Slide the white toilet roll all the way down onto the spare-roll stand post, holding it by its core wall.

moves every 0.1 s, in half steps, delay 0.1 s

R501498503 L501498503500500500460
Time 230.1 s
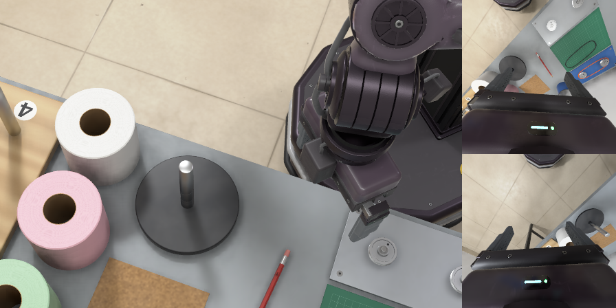C565 R490691422500600500543500410110e512618493 L532693328500600500544500410110e607619337

L483504513497494501460e482496509
L455516527496486507460e463492517
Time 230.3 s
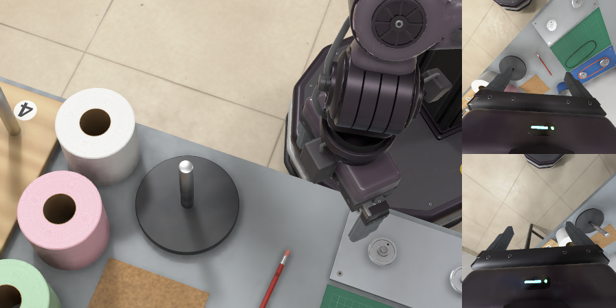C565 R490691421500600500543500410110e512618493 L531693329500600500545500411110e605618338

R501500504 L429526541493480508500e447498518
L414530549492474512460e433510517
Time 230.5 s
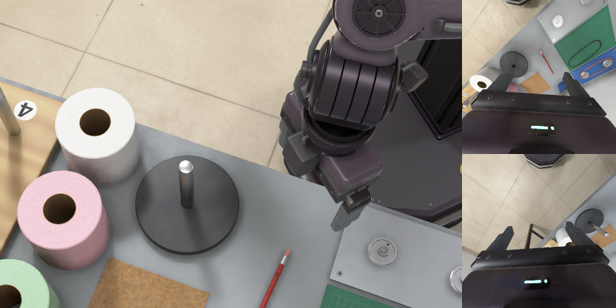C565 R490691422500600500543500410110e512618493 L521697334496600496554499416082e600618340

L407532551491472514464e427522515
L407532551491472514500
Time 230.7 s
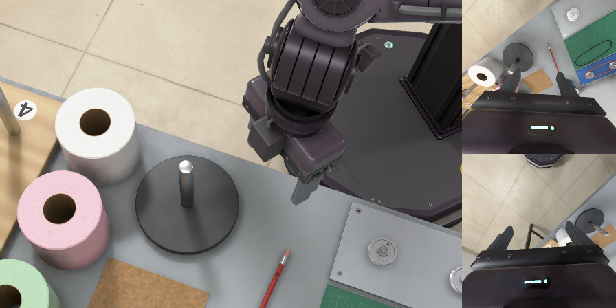C565 R489691422500600500543500410110e512618493 L510701340492599492563499422054e593620342

L409532549494476511500
L409532551495482509500
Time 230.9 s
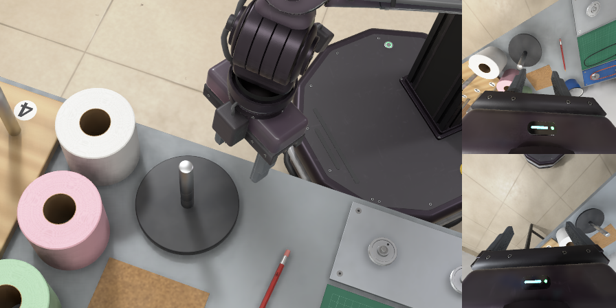C565 R490691422500600500543500410110e512617493 L500705345490599489569499428053e584622345

L411532552496490505500
L410532554499496504500
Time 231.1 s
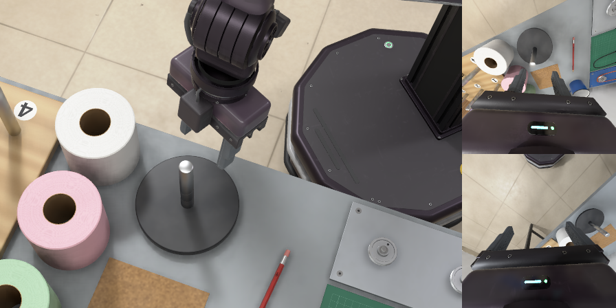C565 R490691422500600500543500410110e512617493 L493708349489599488571499430053e574625351

L411536552
L413538551
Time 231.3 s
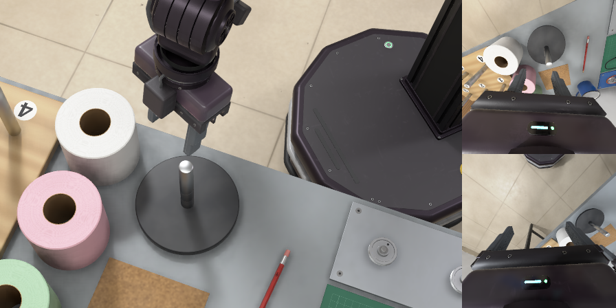C565 R489691422500600500543500410110e512617493 L480713357489599488572500430053e565630359

L424538544
L439538536
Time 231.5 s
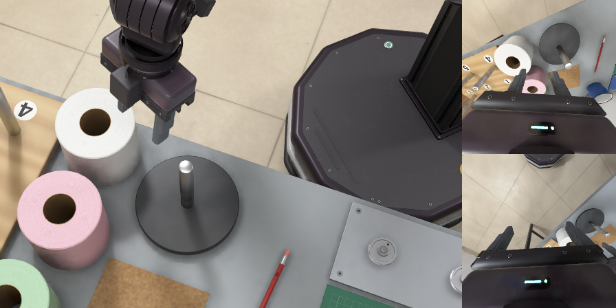C565 R489691422500600500543500410110e512617493 L472717361489599488572500430053e557636368

L463526523e457558564
L488508511e478536533
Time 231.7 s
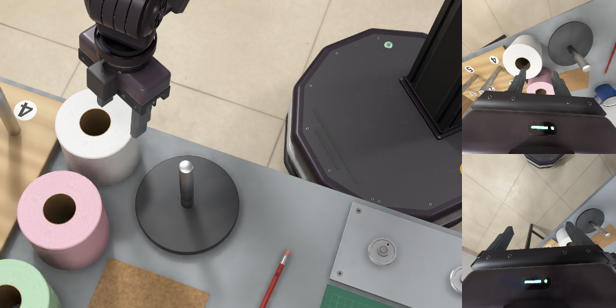C565 R489691422500600500543500410110e512617493 L468720364488599488572500430053e552642375

Le492516512
hold
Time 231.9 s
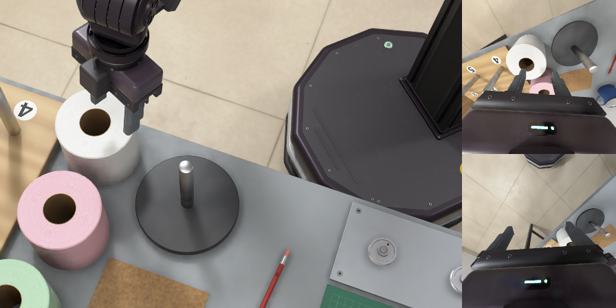C565 R489691422500600500543500410110e512617493 L468720364488599488572500430053e552643376

L507500498
hold
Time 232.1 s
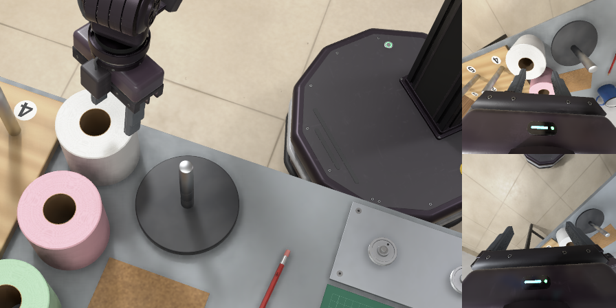C565 R489691422500600500543500410110e512617493 L468720363488598488572500430053e552643376

L504506499
L500528494501500498500
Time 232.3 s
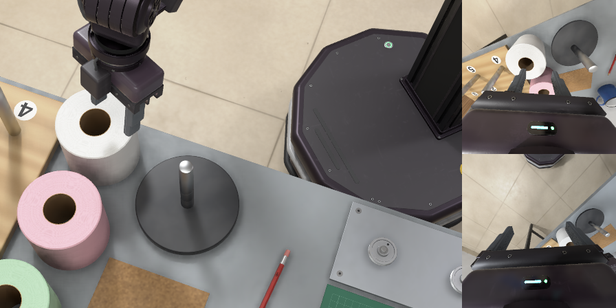C565 R489691422500600500543500410110e512617493 L468720363488599488572500430053e552644375

L498552489
L495566490
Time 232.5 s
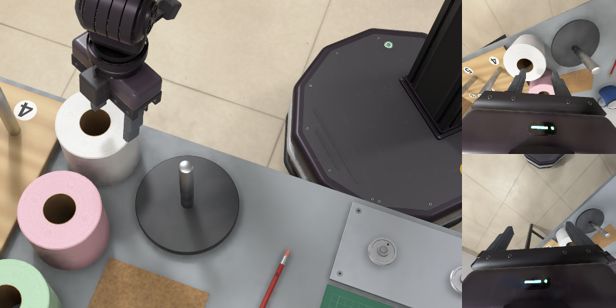C565 R489691422500600500543500410110e512618493 L466728362489599488572500430053e550649378

L497568490500500500500
L500556494e490552522
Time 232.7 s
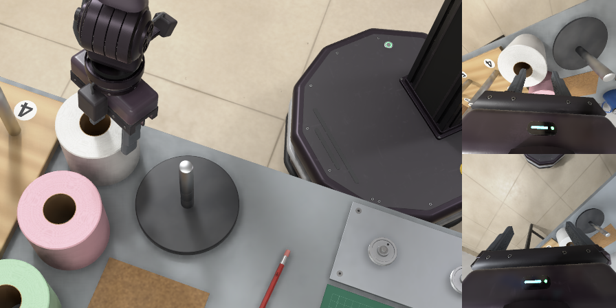C565 R489691422500600500543500410110e512618493 L465736361489599488572499430053e549655380

L501540496e494540517
L505522497
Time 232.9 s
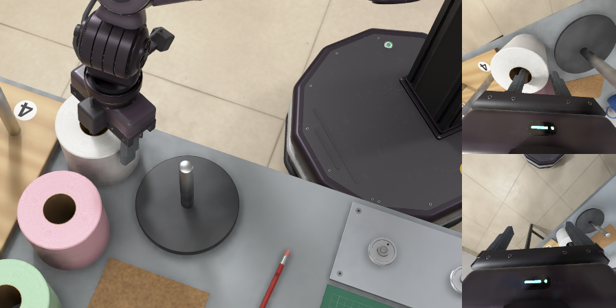C565 R489691422500600500543500410110e512618493 L465739360489599488572500430053e548659382

hold
hold
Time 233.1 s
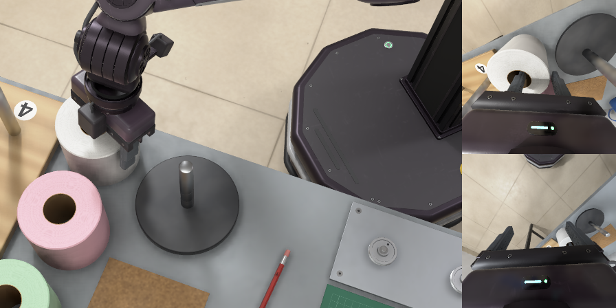C565 R489691422500600500543500410110e512618493 L465740360489599488572500430053e548660382

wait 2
L508498501500500500477
hold
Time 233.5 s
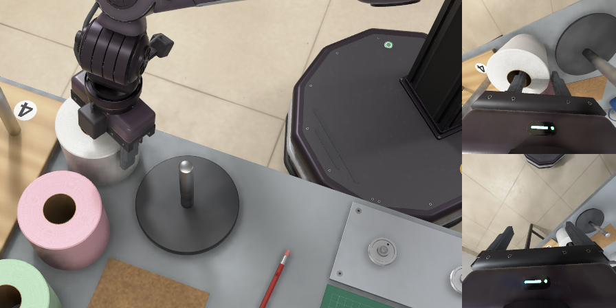C565 R489691422500600500543500410110e512618493 L465740360489599488572500430053e548660382

hold
hold
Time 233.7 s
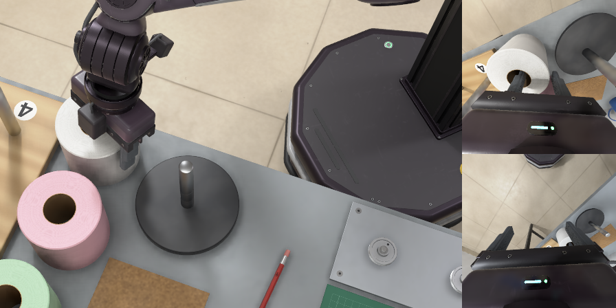C565 R489691422500600500543500410110e512618493 L465740360489599488572499430053e548660382

hold
hold
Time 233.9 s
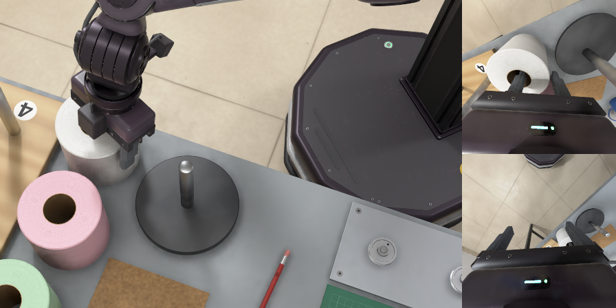C565 R489691422500600500543500410110e512618493 L465740360489599488571500430037e548660382

hold
hold
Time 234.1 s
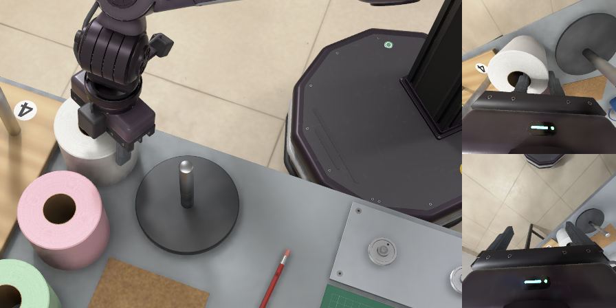C565 R489691422500600500543500410110e512618493 L465740360489599488572500430036e548660382

L508498501500500500493
hold
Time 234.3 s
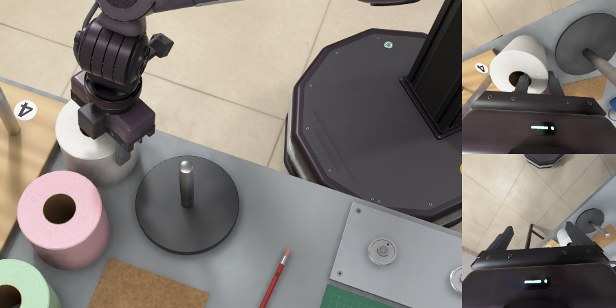C565 R489691422500600500543500410110e512618493 L465740360490599489572500430035e548660382

hold
hold
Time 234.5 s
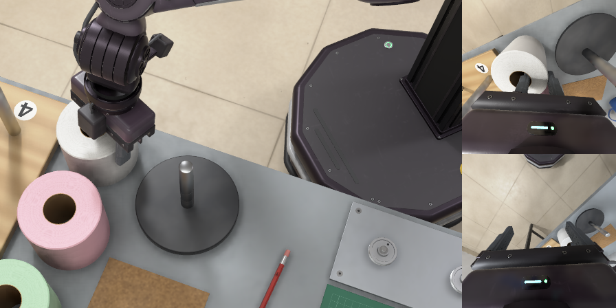C565 R489691422500600500543500410110e512618493 L465740360489599489572500430034e548660382

L508496501
L509480499
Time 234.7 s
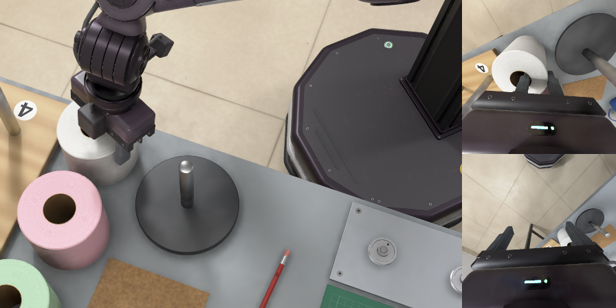C565 R489691422500600500543500410110e512618493 L465740360490599489572499430034e548660382

L511458498
L516432495
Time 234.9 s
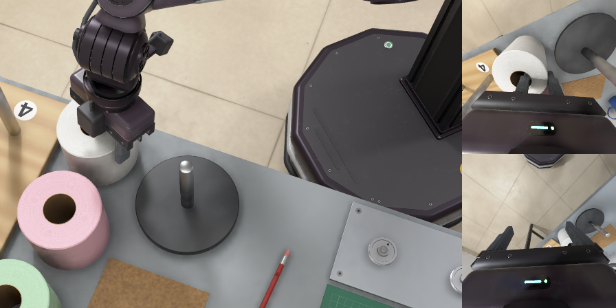C565 R489691422500600500543500410110e512618493 L465734360490599488571499430034e548657381

L521416494
L521406494
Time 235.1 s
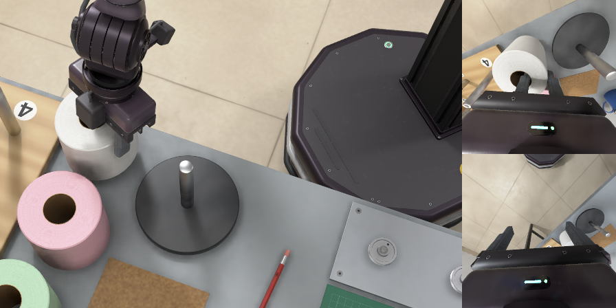C565 R489691422500600500543500410110e512618493 L467724359489599488571499430033e549650379

L518406496e509452499
L518408496
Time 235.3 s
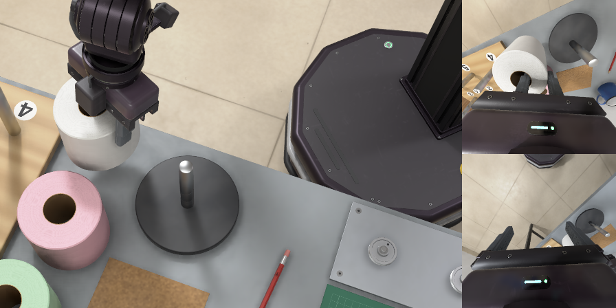C565 R489691422500600500543500410110e512617493 L468716358489599488571500430033e551644378

L519412494
L516426497e508468513
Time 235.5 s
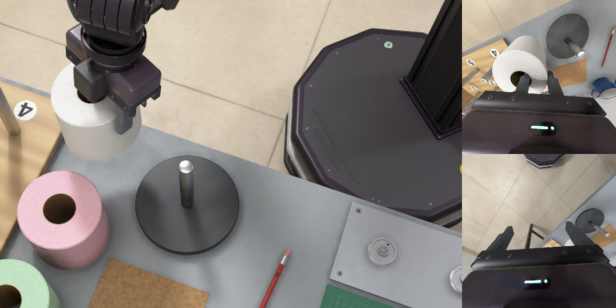C565 R489691422500600500543500410110e512617493 L469706358489599488571499430033e552640380

L513446498e509470510
L513472498e502492507
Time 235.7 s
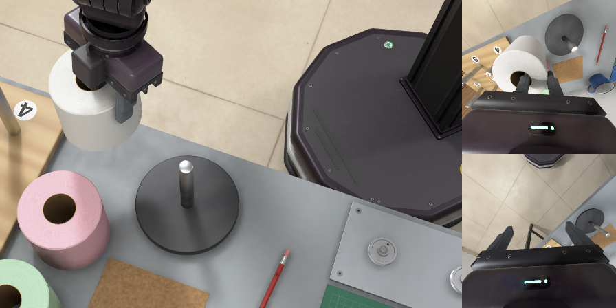C565 R489691422500600500543500410110e512618493 L470699357489599488572499430033e553635380

L508490501502500501500
hold
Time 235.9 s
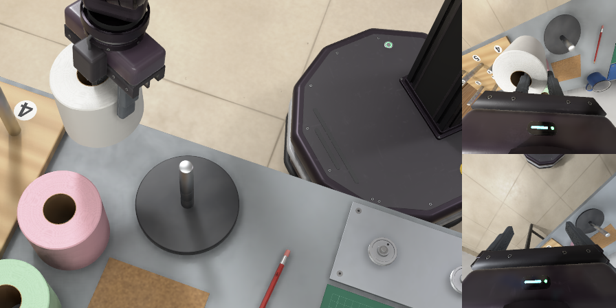C565 R489691422500600500543500410110e512617493 L470699357489599489572500430033e553635381

hold
hold
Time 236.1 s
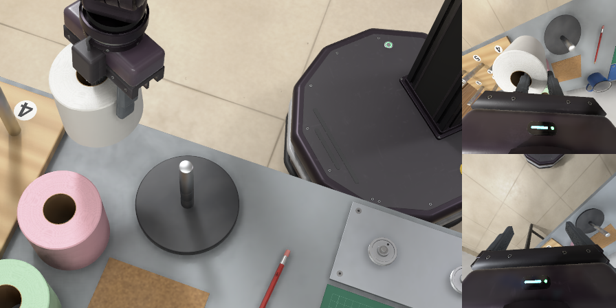C565 R489691422500600500543500410110e512617493 L470699357489599489571500430033e553635381

hold
L532500486
L557500469
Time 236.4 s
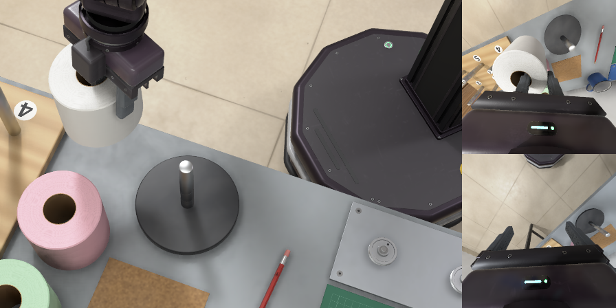C565 R489691422500600500543500410110e512617493 L472699356490599489572499430033e555633377

L574494455e566458400
L586494451
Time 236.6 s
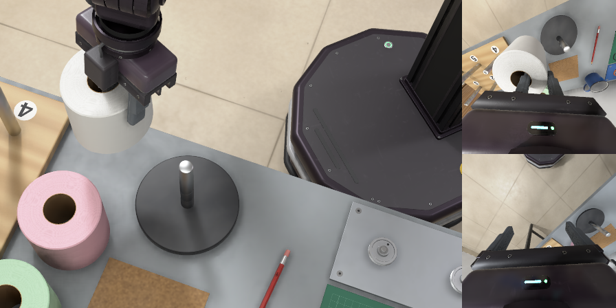C565 R489691422500600500543500410110e512617493 L479699351489599488572500430033e563628365

L586494453502500501500
L580500457
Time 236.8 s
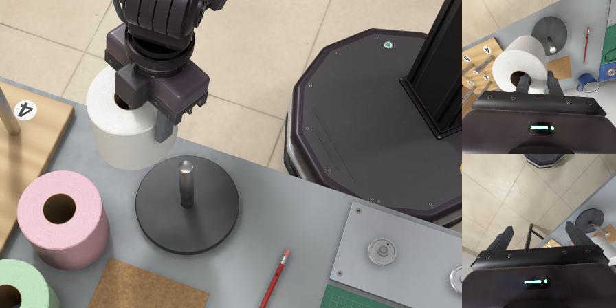C565 R490691422500600500543500410110e512617493 L486698347489599489572500430033e572625354

L564512467500500500500
L544526477
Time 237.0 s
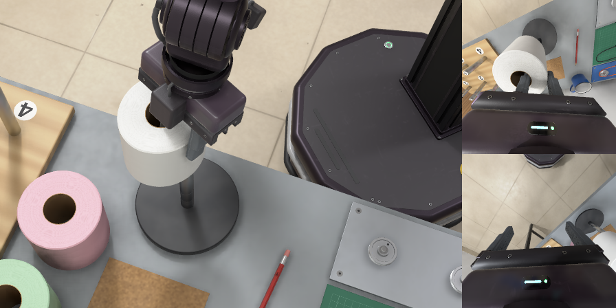C565 R490691422500600500543500410110e512617493 L496700341488599489572501430033e578625348

L523538489
L510548497e497520490
